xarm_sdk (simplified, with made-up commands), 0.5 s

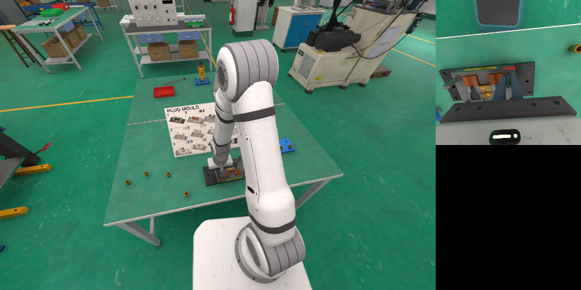R 412 99 887, 1 0 -100, -13 99 0, 11. Base. Camera 0 143 1602, 64 -5 -76, -8 -100 0
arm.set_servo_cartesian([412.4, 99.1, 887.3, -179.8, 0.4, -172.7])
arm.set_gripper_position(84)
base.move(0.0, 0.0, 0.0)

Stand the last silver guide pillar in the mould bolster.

arm.set_servo_cartesian([412.4, 99.1, 874.6, -179.9, 0.5, -172.6])
arm.set_gripper_position(161)
base.move(0.1, 0.0, 0.0)
